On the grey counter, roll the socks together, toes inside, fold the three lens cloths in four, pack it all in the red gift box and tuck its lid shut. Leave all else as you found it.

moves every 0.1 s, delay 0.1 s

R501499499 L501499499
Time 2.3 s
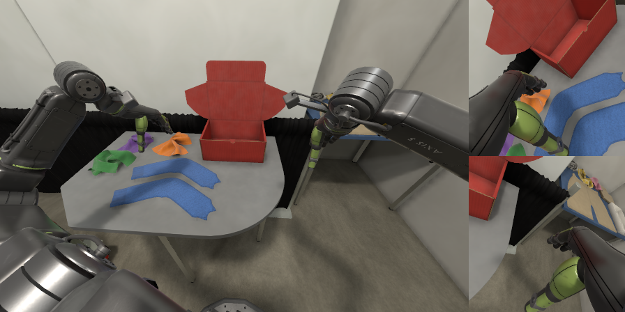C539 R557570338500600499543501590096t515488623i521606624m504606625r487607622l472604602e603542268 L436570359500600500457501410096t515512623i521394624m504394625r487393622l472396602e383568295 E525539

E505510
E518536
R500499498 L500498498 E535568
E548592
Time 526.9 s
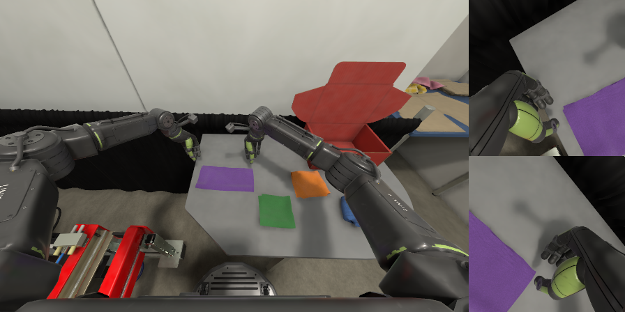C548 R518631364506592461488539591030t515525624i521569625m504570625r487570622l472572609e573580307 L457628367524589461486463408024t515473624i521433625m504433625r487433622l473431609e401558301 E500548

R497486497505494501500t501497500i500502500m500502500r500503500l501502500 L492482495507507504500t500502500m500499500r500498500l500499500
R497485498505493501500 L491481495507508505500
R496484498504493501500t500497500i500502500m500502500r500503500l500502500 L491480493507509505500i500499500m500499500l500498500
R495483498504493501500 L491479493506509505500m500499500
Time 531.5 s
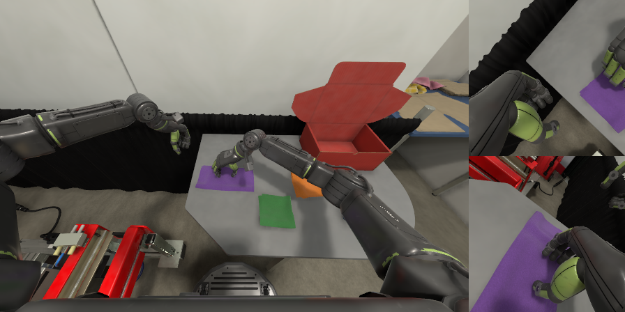C548 R491640349499600499400499507043t515518624i521576625m504576625r487576622l473579610e573591302 L447612363501597478466479408029t515476624i521431625m504431625r487431622l473428609e390549293 E500548

R501503499
R501502499
R501502499
R500502499
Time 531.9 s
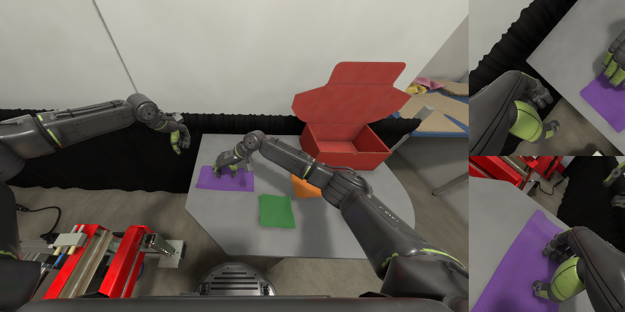C548 R491641349499600499400499507043t515518624i521576625m504576625r487576622l473579610e572592301 L447612363501597478466479408029t515476624i521431625m504431625r487431622l473428609e390549293 E500548

R500502499
R501502499
R501503498
Rm501501500
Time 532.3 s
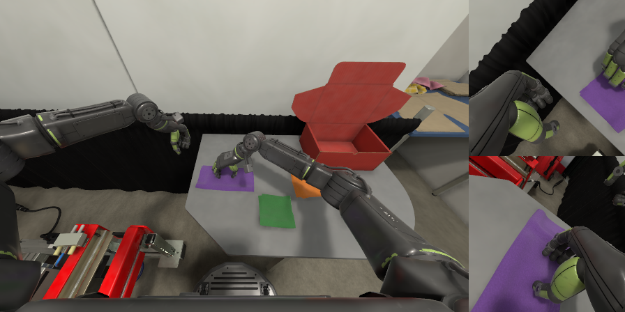C548 R491642349499600500400499507044t515517624i521576625m504576625r487576622l473579610e572592301 L447612363501597478466479408029t515476624i521431625m504431625r487431622l473428609e390549293 E500548

hold
R501503499t501500501
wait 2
Rt501504500i500498500m500499500r500495500l500494500
Rt501513498i500494500m500497500
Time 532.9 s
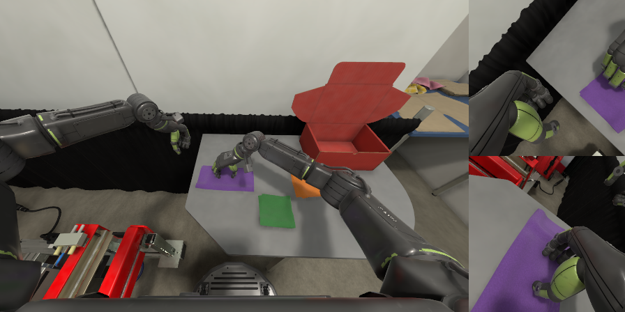C548 R491642349499600500400500507044t515517625i521576625m504576625r487576622l473579610e572592302 L447612363501597478466479408029t515476624i521431625m504431625r487431622l473428609e390549294 E500548

R502503498t502522495i499489498m500494499r500495500
R501502498t502524494i499489498m500493499r500497500l500497500
Rt501517495i500490498m500493499r500496500l500496500
Rt500509498i500493499m500494500r500495500l500495500
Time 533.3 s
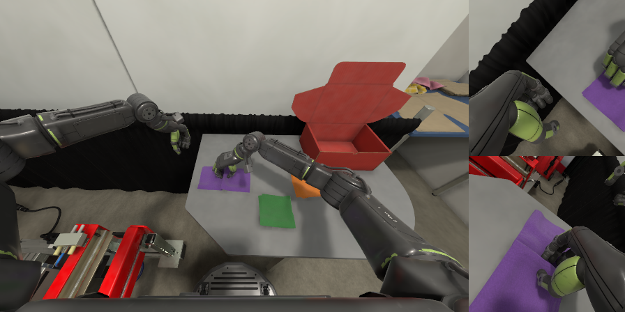C548 R491642349499600500400499507014t517538620i520565623m505570624r487571622l472572610e572592301 L447612363501597478466479408029t515476624i521431625m504431625r487431622l473428609e390549294 E500548

R502502499500500499500t500505499i500494499m500495499r500494500l500495500
Rt500502501m500496500r500495500l500495500
Rt499497502i500500501r500496500l500496500
R501502499t499494503m500499502r500497500l500496500
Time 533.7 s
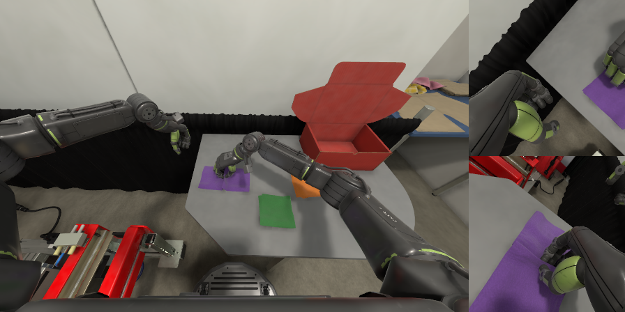C548 R491642349500600500400500507003t517543619i520559623m505564623r487564622l472566610e572592301 L447612363501597478466479408029t515476624i521431625m504431625r487431622l473428609e390549294 E500548

Rt499493503i500502502r500497500
Rt499493502r500497500l500497500
Rr500497500
Rt500496501l500498500
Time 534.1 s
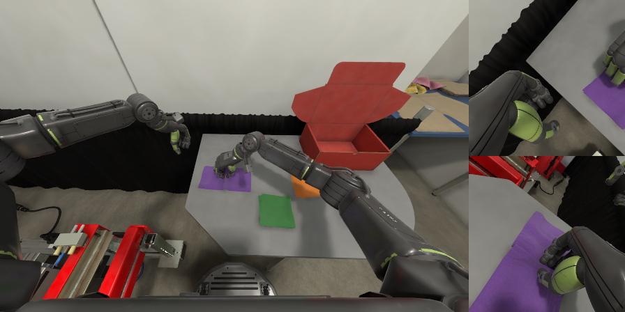C548 R491642349499600500400499507009t515537622i520559624m505562624r487560622l472562610e572592302 L447612363501597478466479408029t515476624i521431625m504431625r487431622l473428609e390549294 E500548

Rt500496501i501503501
Rr500499500
R502504498i500504501
R502503498t500497501
Rt500496501i500504501m499502501r500503500l500503500
R502502499t500499501i500502501m499501501r500501500l500500499
R502501499t501508498i500497499m500499500
Rt502516495i500492498m500496499r500499500
Rt502518493i500491497m500495498r500498500l500499500
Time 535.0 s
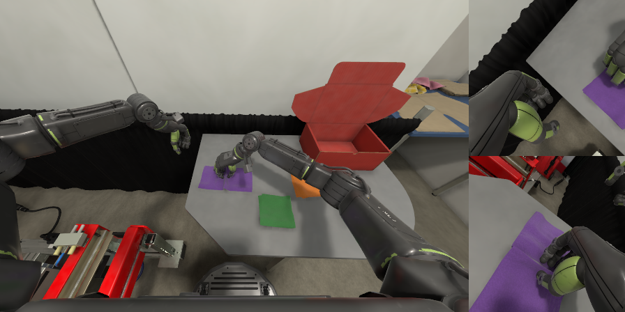C548 R491642349500600500400500507012t515535623i521560624m504563625r487560622l472561609e572592302 L447612363501597478466479408029t515476624i521431625m504431625r487431622l473428609e390549294 E500548

Rt501513495i500493498m500496499
R502500498r500498500l500498501
Ri500493498m500497500
Rt501511496i499492498r500498500
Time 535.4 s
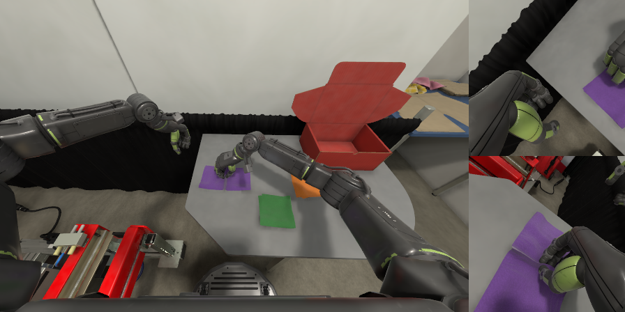C548 R491642349500600499400500507001t516543621i521558624m504559624r487558622l472560609e572592301 L447612363501597478466479408029t515476624i521431625m504431625r487431622l473428609e390549293 E500548

R501501499t501512495m500496499l501498500
Ri499491497r500498500
Rt501513495r500498500
Ri500491497m500496499l500499500
hold
R501501499t501514495i500490497l500499500
Rr500498499
Rt501514494m501495498l500499500
Rt501515493i499489496l500499500
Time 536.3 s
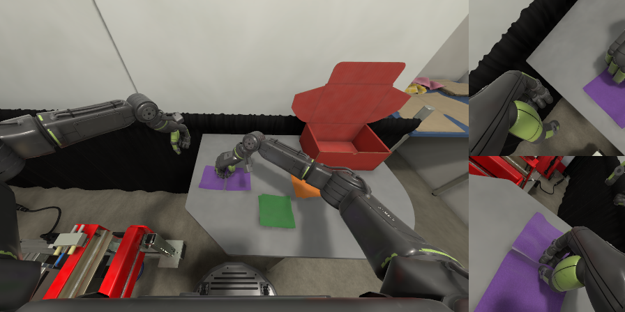C548 R491642349500600499400500507000t516543622i521557625m504558624r487555622l473556610e572592302 L447612363501597478466479408029t515476624i521431625m504431625r487431622l473428609e390549294 E500548

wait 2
Rt501515494
R501499499
R502494499
R502487499501500501500r500498500l500499500
R501481499501500502500
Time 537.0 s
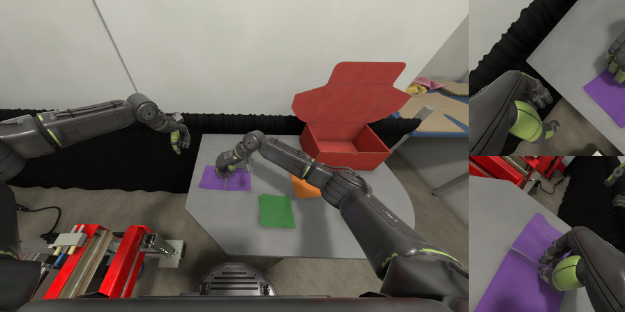C548 R491641349500600499400500507000t516543622i520558625m504558624r487554621l473556610e572592301 L447612363501597478466479408029t515476624i521431625m504431625r487431622l473428609e390549293 E500548

R501478499501500502500i500488496
R502477500501500503500
R502477499500500504500
R501477499500500506500t501516493m500494498
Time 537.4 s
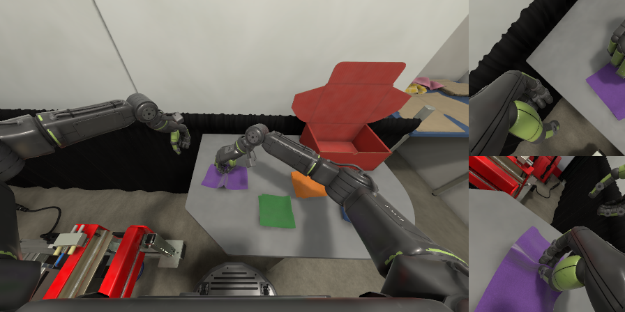C548 R492632349496600501400496507000t516543622i521558625m504558624r487553622l472555610e575590302 L447612363501597478466479408029t515476624i521431625m504431625r487431622l473428609e390548293 E500548

R501476499500499507500
R502478498500499508500
R501478498501499508500
R500480497501499509500i499487495l500499500
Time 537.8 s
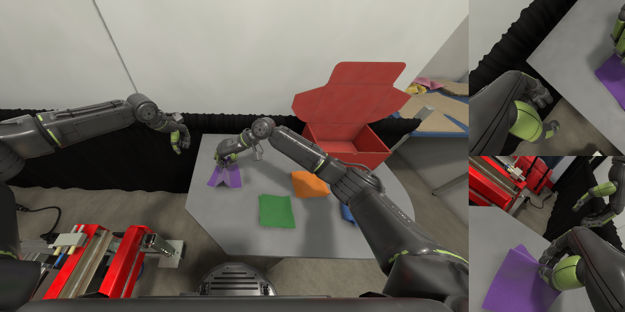C548 R491622349485599501401485506000t516543622i521558625m504557625r487553622l472555610e578589301 L447612363501597478466479408029t515476624i521431625m504431625r487431622l473428609e390548293 E500548

R498481496500499509500
R495481495500499509500
R490481493500498508500
R487484491500498508500
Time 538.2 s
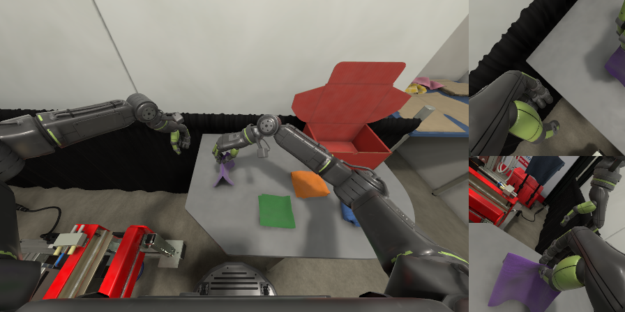C548 R489614347473596502404473505000t516543622i520558625m504557625r487553622l472554610e580590300 L447612363501597478466479408029t515476624i521431625m504431625r487431622l473428609e390549293 E500548

R485488490500498509500
R486492490500498510500e497508497
R485496490500498510500 Le502498502
R484498490500499509500
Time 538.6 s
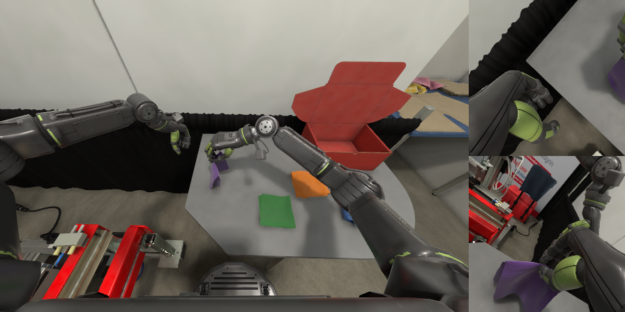C548 R481610343459591500409459501000t516543622i520558625m504557625r487553622l472554610e578593299 L447612363501597477466479408029t515476624i521431625m504431625r487431622l473428609e390548293 E500548

R485498491500499508500
R489499492500500506500
R494499495500500504500
R498499497
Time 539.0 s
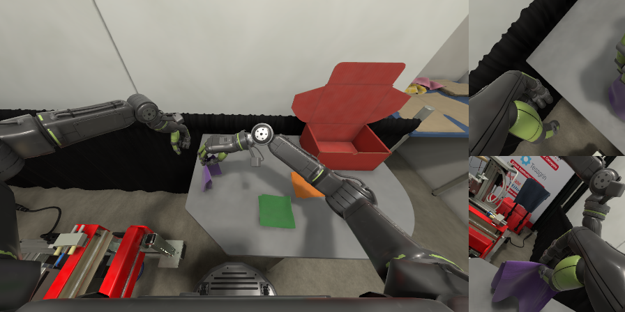C548 R475610340451587500413451501000t516543622i520558625m504557625r487553622l472554610e576597297 L447612363501597478466479408029t515476624i521431625m504431625r487431622l473428609e390548293 E500548

hold
hold
hold
hold
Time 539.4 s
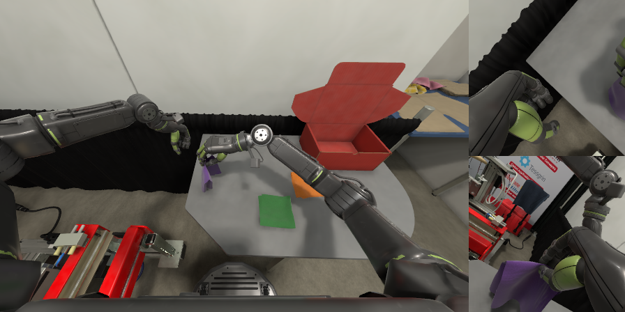C548 R475610340450587500413450501000t516543622i520558625m504557625r487553622l472554610e576598297 L447612363501597478466479408029t515476624i521431625m504431625r487431622l473428609e390548293 E500548

hold
hold
hold
hold
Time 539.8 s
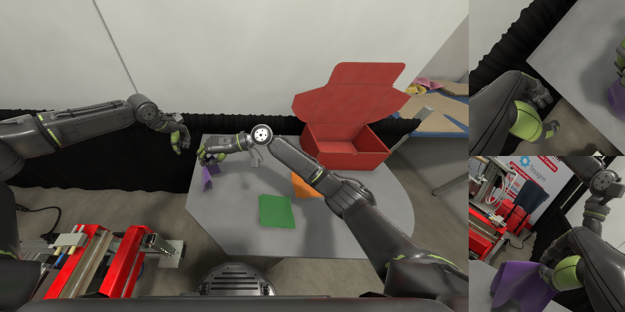C548 R475610340450587500413450501000t516543622i520558625m504557625r487553622l472554610e576597297 L447612363501597478466479408029t515476624i521431625m504431625r487431622l473428609e390548293 E500548

hold
hold
hold
hold
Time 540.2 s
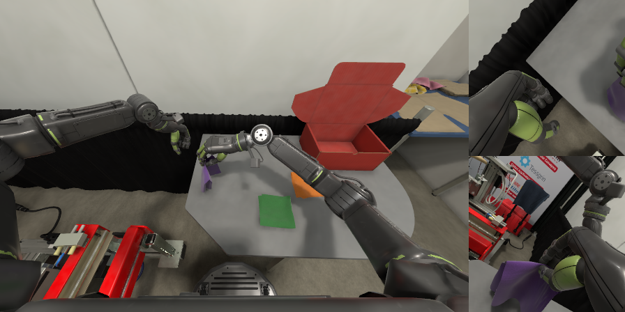C548 R475610340450587500413450501000t516543622i520558625m504557625r487553622l472554610e576597297 L447612363501597478466479408029t515476624i521431625m504431625r487431622l473428609e390548293 E500548

hold
hold
hold
R501501499501496501500
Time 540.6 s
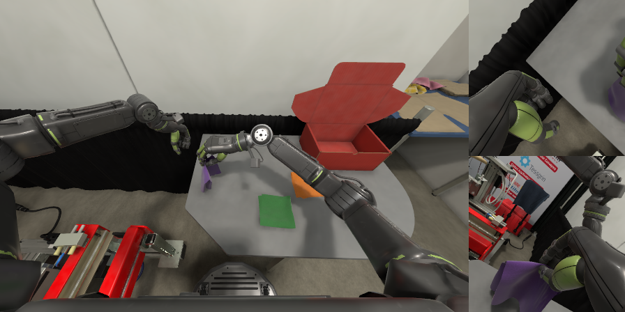C548 R475610340450587500413450501000t516543622i520558625m504557625r487553622l472554610e576597297 L447612363501597478466479408029t515476624i521431625m504431625r487431622l473428609e390548293 E500548

R501503499501491501500
R502506500500488500500
R503507500500487500500
R505507500500489500500
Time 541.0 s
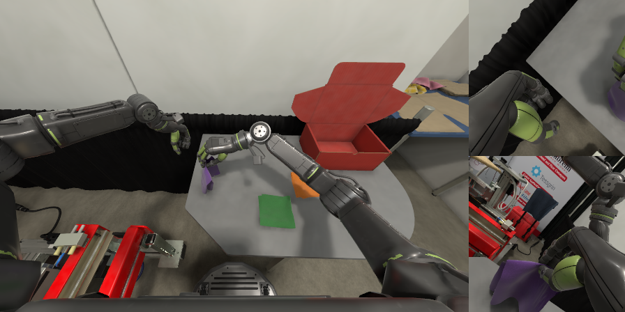C548 R476612340450586492415450487000t516543622i520558625m504557625r487553622l472554610e571597298 L447612363501597478466479408029t515476624i521431625m504431625r487431622l473428609e390548293 E500548

R507507499500493501500
R511508499
R515509499500499502500
R518509499499499503500
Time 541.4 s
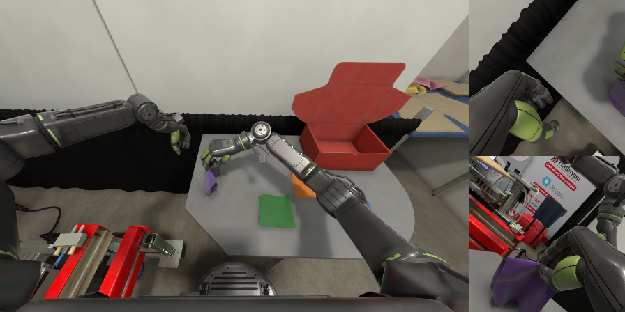C548 R480616340449586489417448481000t516543622i520558625m504557625r487553622l472554610e571598297 L447612363501597478466479408029t515476624i521431625m504431625r487431622l473428609e390548293 E500548

R519510499499499503500
R518510500499500503500
R516509500500501503500
R516509499500502503500
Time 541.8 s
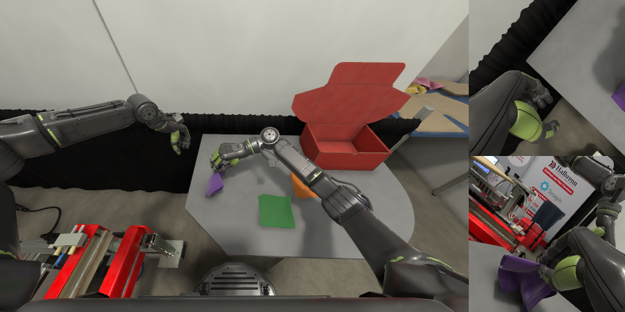C548 R486620340446583488419445481000t516543622i520558625m504557625r487553622l472554610e574601295 L447612363501597478466479408029t515476624i521431625m504431625r487431622l473428609e390548293 E500548

R517509499499502503500
R516509499499503504500
R516509499499503504500
R516510498499503503500
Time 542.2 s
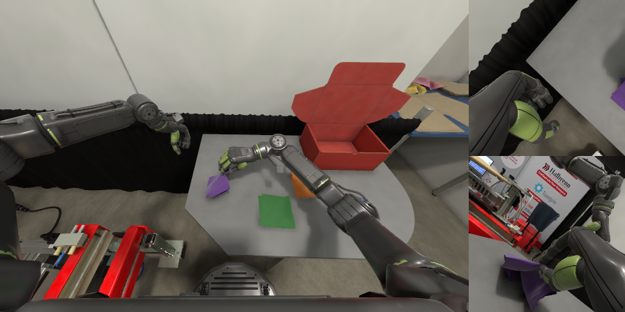C548 R492624340441580489421440485000t516543622i520558625m504557625r487553622l472554610e578604290 L447612363501597478466479408029t515476624i521431625m504431625r487431622l473428609e390548293 E500548

R516510499500503503500
R515509499500504503500
R515509499500504503500e510505490
R516510499500504503500e510505490
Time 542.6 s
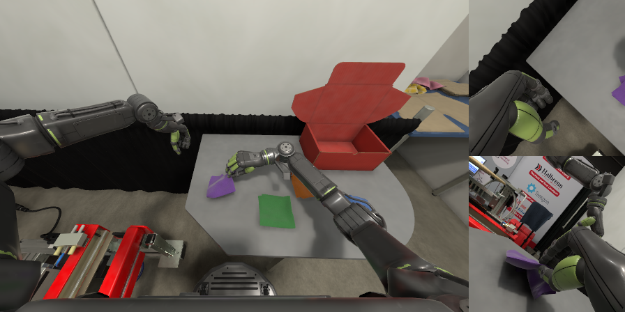C548 R500629340437577493424436490000t516543622i520558625m504557625r487553622l472554610e583608284 L447612363501597478466479408029t515476624i521431625m504431625r487431622l473428609e390548293 E500548

R516510499499504503500e508506489
R515510499499504503500e507505489
R515509499500504502500
R515509499500504501500
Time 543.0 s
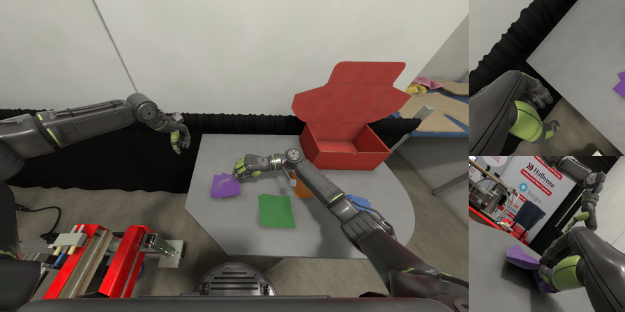C548 R506633340433574496426433495000t516543622i520558625m504557625r487553622l472554610e586610279 L447612363501597478466479408029t515476624i521431625m504431625r487431622l473428609e390548294 E500548

R516508499500503500500
R516508498500503500500
R515507499500503500500
R512506499500502500500
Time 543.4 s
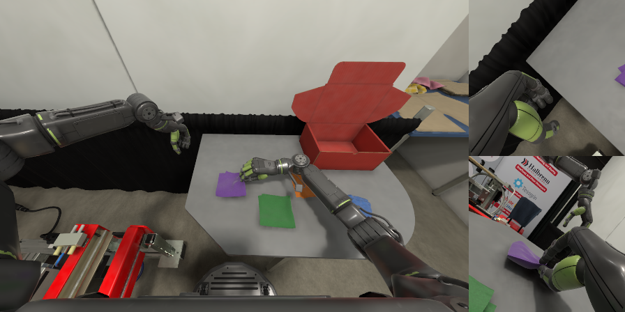C548 R512637340433574499426433498000t516543622i520558625m504557625r487553622l472554610e589611277 L447612363501597478466479408029t515476624i521431625m504431625r487431622l473428609e390548294 E500548

R509503499500501500500
R505501499
hold
R500499499
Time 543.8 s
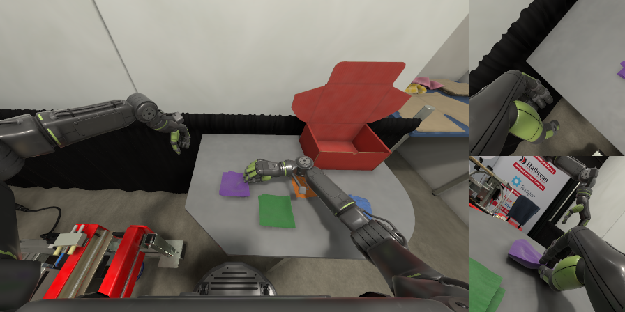C548 R515638340433574500426433499000t516543622i520558625m504557625r487553622l472554610e590611275 L447612363501597478466479408029t515476624i521431625m504431625r487431622l473428609e390548294 E500548

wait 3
R499498499t501514494i500488496m500495498l500501500
Rt500504498i501494498m500499499r500503500l500504500
R499497499t499494501i501501499m500502500r501507500l501506500
R498497499t499488502i501505500m500506501r501509500l500508500
